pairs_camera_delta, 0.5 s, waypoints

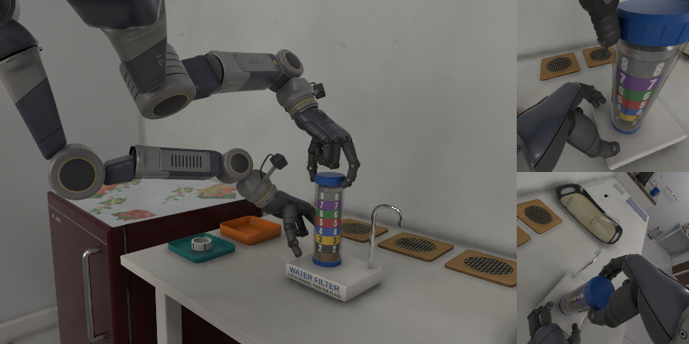R 142 12 844, -1 98 19, 77 13 -63, 57, tips 15 11 125, 23 83 125, 7 83 125, -10 40 66, -22 39 60. L 112 157 905, 35 91 -23, -73 11 -67, 72, tips 15 -3 124, 24 -90 125, 6 -91 125, -10 -40 66, -21 -39 60. Base. Camera 388, 1 -98 -19

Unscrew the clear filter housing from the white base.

R: position x=+0 y=+1 z=+0 rotation rx=+0.6 ry=-24.3 rz=-4.2 grip=-19 thumb thumb_x=+2 thumb_y=+26 thumb_z=-4 index index_x=-1 index_y=-13 index_z=-1 middle middle_x=+0 middle_y=-13 middle_z=-2 ring ring_x=+0 ring_y=+0 ring_z=-3 little little_x=+1 little_y=+0 little_z=-3 | L: position x=+0 y=+0 z=-1 grip=+1 thumb thumb_x=+0 thumb_y=+0 thumb_z=+0 index index_x=+0 index_y=+0 index_z=+0 middle middle_x=+0 middle_y=-1 middle_z=+0 ring ring_x=+0 ring_y=+0 ring_z=+0 little little_x=+0 little_y=+0 little_z=+0 | base forward=+0 left=+0 turn_left=+0.0
